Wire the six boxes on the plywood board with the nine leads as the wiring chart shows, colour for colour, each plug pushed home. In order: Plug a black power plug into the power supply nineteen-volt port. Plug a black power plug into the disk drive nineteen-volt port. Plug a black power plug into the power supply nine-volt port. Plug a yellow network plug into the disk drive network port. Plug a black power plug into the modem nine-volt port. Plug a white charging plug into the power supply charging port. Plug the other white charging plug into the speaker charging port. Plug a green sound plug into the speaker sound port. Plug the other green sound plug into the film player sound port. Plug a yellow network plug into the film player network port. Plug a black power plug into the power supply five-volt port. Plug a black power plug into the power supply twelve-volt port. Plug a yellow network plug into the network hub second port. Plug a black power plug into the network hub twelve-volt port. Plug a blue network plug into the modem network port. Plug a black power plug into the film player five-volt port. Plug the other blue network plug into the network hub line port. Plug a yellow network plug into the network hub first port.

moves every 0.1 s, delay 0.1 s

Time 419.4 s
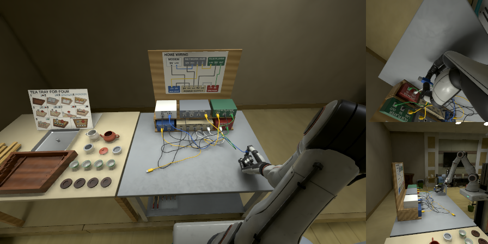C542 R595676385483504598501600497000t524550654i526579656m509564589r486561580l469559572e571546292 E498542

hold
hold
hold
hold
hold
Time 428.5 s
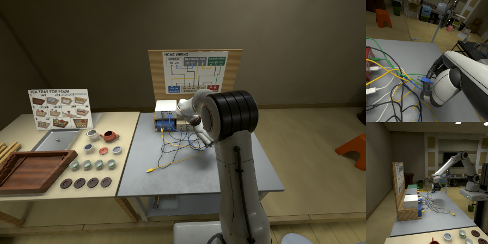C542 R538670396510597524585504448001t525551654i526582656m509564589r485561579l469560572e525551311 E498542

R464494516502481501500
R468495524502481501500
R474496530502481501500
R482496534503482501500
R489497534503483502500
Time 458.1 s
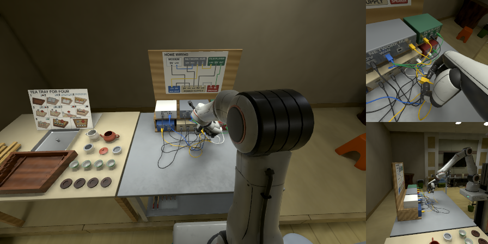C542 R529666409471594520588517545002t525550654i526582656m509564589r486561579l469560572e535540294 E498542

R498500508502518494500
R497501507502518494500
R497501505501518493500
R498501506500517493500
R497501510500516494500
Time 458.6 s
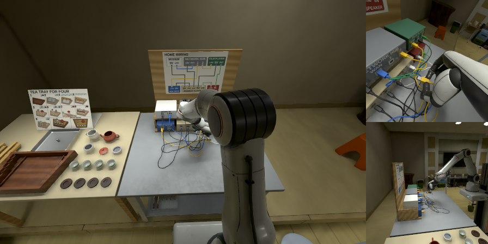C542 R529666414491595530599505514002t525550654i526582656m509564589r486561579l469560572e528545303 E498542

R498501517500512495500
R498501527
R499500531
R500500526
R500499516
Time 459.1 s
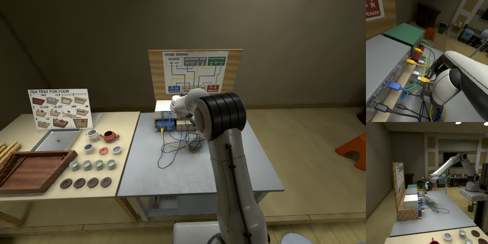C542 R528666427500595530600500500002t525550654i526582656m509564589r486561579l469560572e522555316 E498542

R500499507501500500500
Rt501506498i501494497m500500499
Rt501505498
Rt500502499i500497499
Rm500499502r500500501l501499501
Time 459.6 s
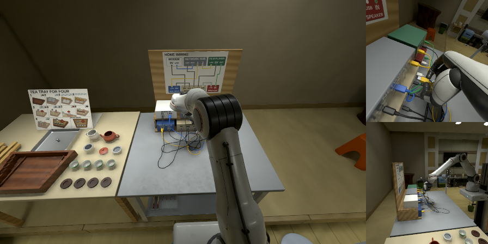C542 R528666430501595531600499500002t525550654i526582656m509564589r486561579l469560572e522558319 E498542

Rt500503499m500499503l501499502
Rr500499502
hold
hold
R500498506499500500500
R500497512498500500500
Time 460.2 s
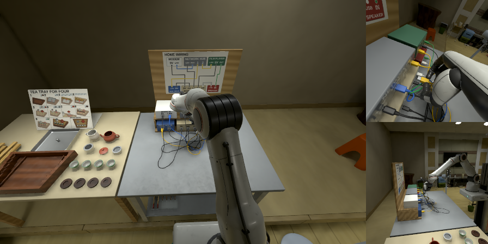C542 R528666430501595531600500500002t524550654i525583657m509563591r486560582l469559574e522559319 E498542

R500497517496499500500
R500497517496499500500t501504499i501495498
R500496514t501503499i501496498
R501497510499500500500t501504499i501495498r499501499
R501498507i501496499r499500500
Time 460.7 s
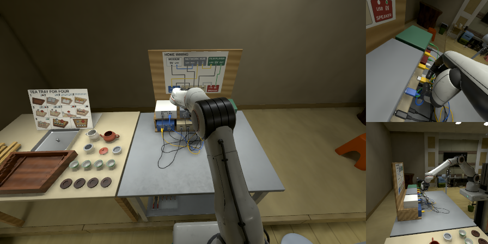C542 R528665438500597525600499501002t524550654i526583657m509563591r486560582l469559574e521565326 E498542

R501499506
R500499505m500500501
R500499503i500495498l501500501
R501499502t501504498i501495497l501500500
R501499501t501505498i501494497m500500499r500501499l500500499
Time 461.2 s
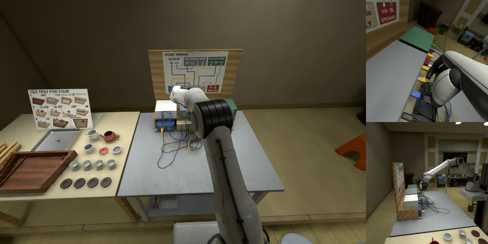C542 R527665441500597525600499501002t524550655i526583657m509563592r485560582l469559574e521567327 E498542

Rt501506498i501493497m500501498r500501498
Rt502507498i501493497m500501497l500501499
Rt502508497i501492496
R500499497r500501499
R500499495l501500499
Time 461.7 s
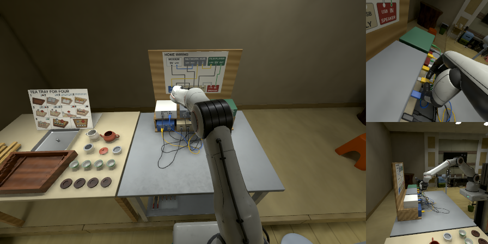C542 R528665441500597525600499501001t523551654i525583657m509564589r485561580l469559573e521567327 E498542

R501499492
R501500491t501505498i501494497r500500499
R501499493t501503499i501496498
Rm500499501r500499501l501499501
Rm500499502r500499502l501499502
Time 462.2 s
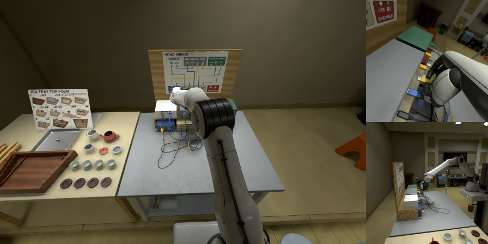C542 R528665438500597525600499501002t524550654i526583657m509564589r486561579l469559572e521565325 E498542

Rm500499503
R501499500
R501499502497504500500
R501499504495507500500
R501500505i501495498
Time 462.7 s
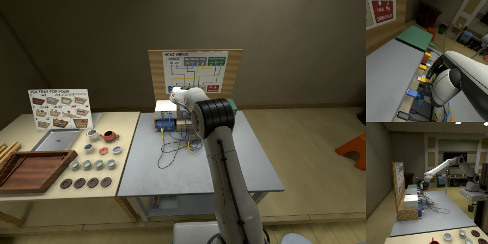C542 R528665439501597523600499498002t524550655i526583657m509563592r486560582l469558574e521566327 E498542

R501500505499502500500t501505498m500500499
R501499504t501504499m500501498r500501499l500501499
R501500503500500500500i500496498m500500499l500501500
Rr499500500l501500501
R501499500m500500501l501499501
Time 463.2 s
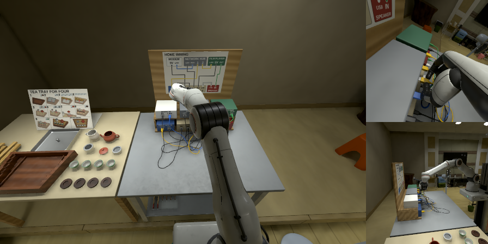C542 R528665441502598520600499494002t524550655i525582657m509563591r486561581l469559573e520572330 E498542

Rm500500501r500499501
hold
Rt501505498i501494497
R500499500t501506498m500500499r500501499l500501499
Rt501505498m500501498r500501498
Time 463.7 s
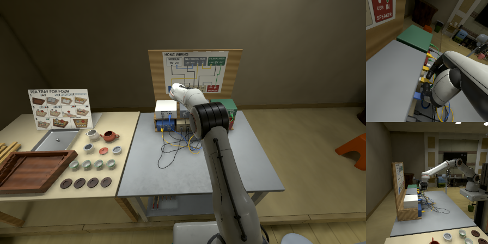C542 R528665441502598520600499494002t524550655i525582657m509563592r486560582l469558574e520572330 E498542

R500499500
R500500501t501506498i501493497l500500499
R500500502t502507497m500500499r499501499
R500500503t502508497i501491496
R500500504500500499500t503509496i502490495
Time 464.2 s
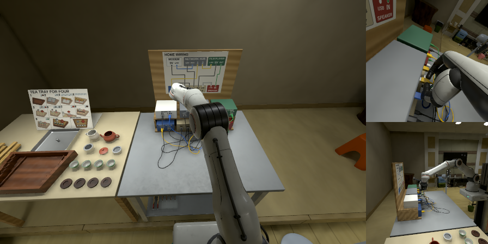C542 R527665442502598520600499494001t523551654i525582657m509564590r486561580l468559573e520573331 E498542

R500500505t503510496i502489495r500500499
R500500505i502489494
R500500505
hold
hold
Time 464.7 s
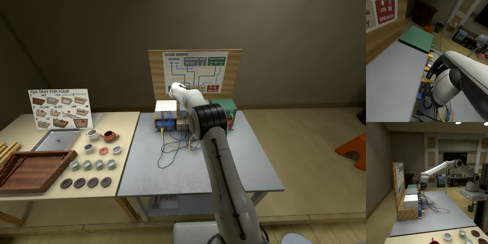C542 R527665444503598520600499494001t521551654i525583657m509564589r486561580l468559572e520574332 E498542

hold
R501500497
R501500492t506508497i502490495
R502500486t505508497
R502500483500500501500t503508497i502491496
R502499487t500508497
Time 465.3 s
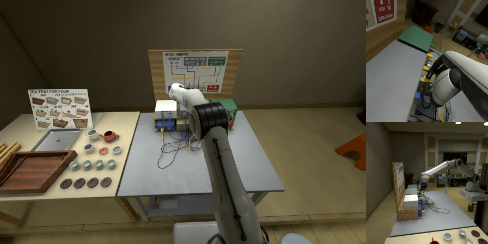C542 R528665441503598521600499494002t526550655i526582657m509564589r486561579l468559572e520571330 E498542

hold
Rt500506498i501494497l501501500
Rt499504498i500496498l501500500
R501499499499500500500m500500501r500500501l501500501
R501499500m500499502r500499502
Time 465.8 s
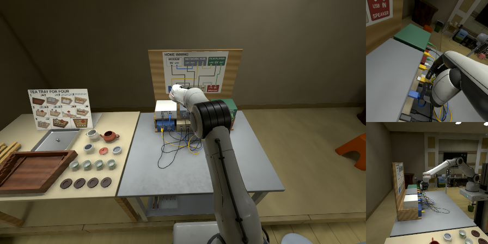C542 R528665438502598521600499494002t525550655i526582657m509564589r486561579l469559572e521569328 E498542

R501499502498500500500l501499502
R501499504
R501499504
R500499504
R500499503
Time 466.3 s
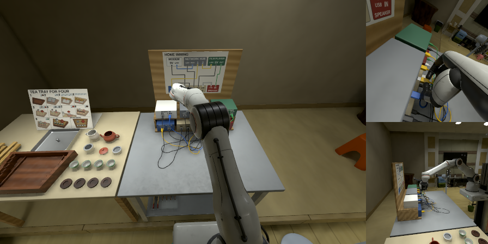C542 R528665440502598518600499494002t524550654i525582657m509563591r486560582l469558574e520572330 E498542

hold
R501499500m500500501r500500501
hold
hold
R501499493
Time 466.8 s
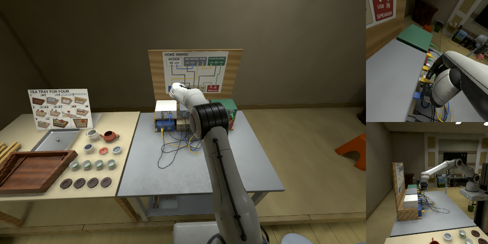C542 R528665441502598518600499494002t524550654i525582657m509563592r486560582l469558574e520572331 E498542

R501499487
R501499482
R501499479
R501499478
R501498480i501495498r500500499
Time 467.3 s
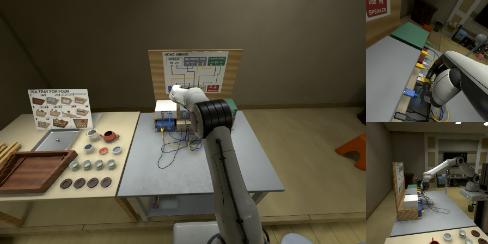C542 R528665433502598519600499495002t524550654i525582657m509563592r486560583l469558575e521564325 E498542

R501499488t501506498i501494497m500501499r500501498l500501499
Rm500501498
Rr500501498l500501498
Rt500504499i501496498l501500499
R501499500m500499501r500499500l501500501
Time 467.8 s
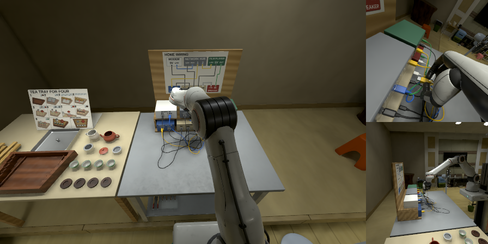C542 R528665429502598519600499494002t524550654i526582657m509564590r486561580l469559573e521562323 E498542

R501498505500501500500r500499501l501499502
R501498512m500499502
R500499516501501500500
R500500517t501505498i501495498
R501499514501501500500t501506498i501494498m500501499l500501499
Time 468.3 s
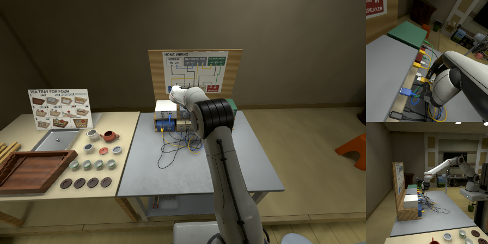C542 R528665434502598519600499493002t524550655i526582657m509563592r486560581l469558574e521566326 E498542

R501499511t501507497i501493497m500501498r499501499
R501499508t501506498i501494497m500501497r499501498l500501498
R501499505t500504499i500496498m500500499r500501499l501500499
R501499504m500500501l501500500
R500499504501500500500r500499501l501499502
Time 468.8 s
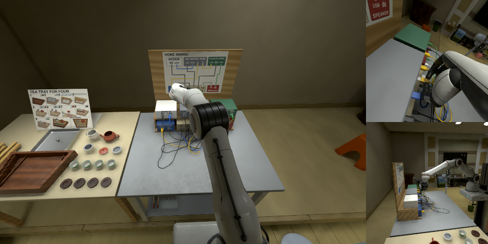C542 R528665440503598519600499492002t524550655i526582657m509564590r486561580l469559573e520572330 E498542

Rm500499502r500499502
Rt501504498
R501499499
hold
hold
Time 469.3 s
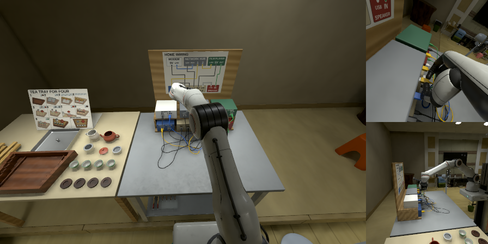C542 R528665441502598520600499492002t524550655i525582657m509563592r486560582l469558574e520573331 E498542

Rt501505498i501495497r499500499
R501499499500500499500i501494497m500501499r499501498l500501499
R500499500m500501498l500501498
R500500501r500501498
R500500502m500500498
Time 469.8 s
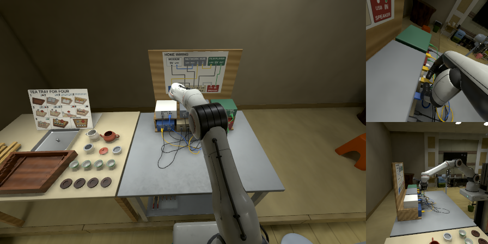C542 R528665441503598520600498492002t524550655i525582657m509564590r485561580l469559573e520573331 E498542

R500500503t501506498i501493497
R500500504t502507497
R500500504t503508497i502491496
R500500504t503509496i502490495
R501500505t504510497i502489495
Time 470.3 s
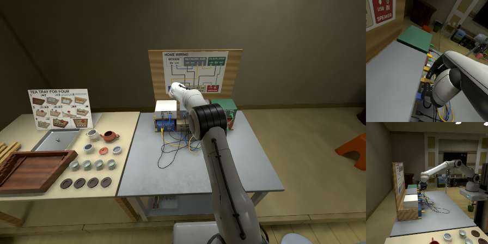C542 R527665443503598520600498492001t522551654i526582657m509564589r486561580l469559573e520574332 E498542

Rt504510496i502489494
hold
hold
R500501502t503507497i501492496
R499501503t501502499i500498499
Rt500499500i500501500
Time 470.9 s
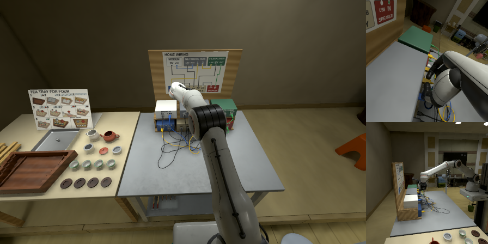C542 R527665444503598520600498492001t522551654i525583657m509564589r486561580l469559573e519575333 E498542

R499500501t501498500i500501500
R501501493503500500500t501497501i500501500
R501502486506500500500t501496501i500502500
R502504483507500501500
R501506484507500501500t499497500
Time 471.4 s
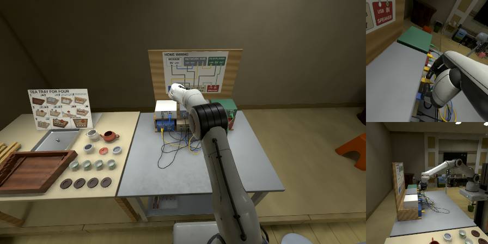C542 R527665442503597524600499492004t523549654i525585657m509564589r486561580l469559573e520571330 E498542

R501503490505500500500i500501500m500500502r500499501l500499501
hold
Rm500499507r500498506l500500504
Rt501503501i500496499m499498515r500497513l502497511
Rt501505501i500494499
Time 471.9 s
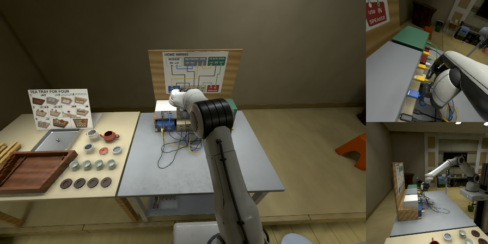C542 R528667438502595531600500492008t523546654i525587657m509563592r486559582l468558574e520565325 E498542

hold
Rt501504500i501495500
R501500500t500504500i500495500m500501501
Ri501495500
Rt500505499i500495500
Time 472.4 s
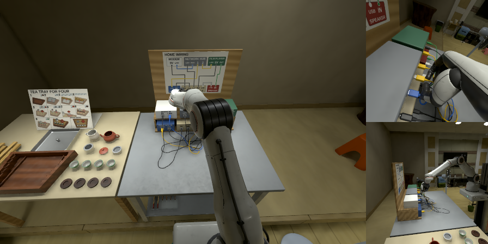C542 R527667438502595531600500492000t524550656i526579657m509561605r486557594l470555584e520566326 E498542

Rt500505499i500499500
Rt500506499
Rt501503498i501497498
Rt501505497i501493497m500500496r500501497l500501497
Rt501507496i501491496r500500496l501501496
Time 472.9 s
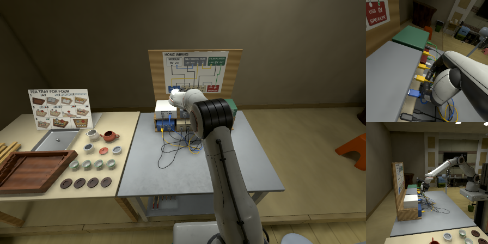C542 R527667438502595531600500492000t524553655i526577657m509562605r486557593l470555584e520566326 E498542

Ri501492496m500500495r500500496
Rm500500495r500500496l501501496
R501499500t501508497r500500496
R501499502m500500496r500501496l500501497
R501499504m500500496r500501496l500501497
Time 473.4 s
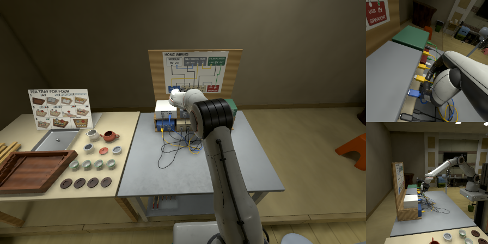C542 R527667438502595531600500492000t524553655i527575656m509562598r486557587l470557578e520566326 E498542

R501499505m500500496r500501496l500501497
R501499506m500500496r500501496l500501497
R501499507m500500496r500501497l500501497
R501499508
R501499509m500502498r499502498
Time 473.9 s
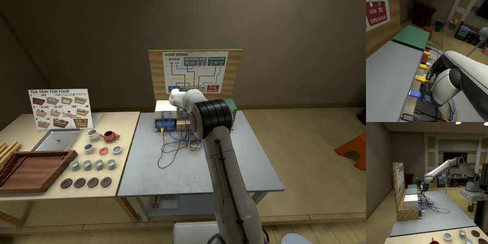C542 R527667440502595531600500492000t522553654i526575656m509562592r486559581l469559574e520567327 E498542

R501499511
R501499512
R500499512
R499499510
Rm500500499r500501499
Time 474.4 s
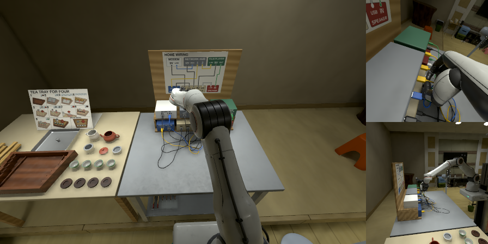C542 R528667442502595531600501492000t521555654i526576657m509564590r485560580l469559572e520568329 E498542

R499498503t504503498i501495497m500499503r500500502l501499502
R499498499t503498500i500502499m500495506r500499505l501499505
R499498498t502494501i499507500m499499513r500499509l501497510
R500497498t502494501i499508500m499500511r500498506l500498506
Rt502494501i499506500m500501508r500499503
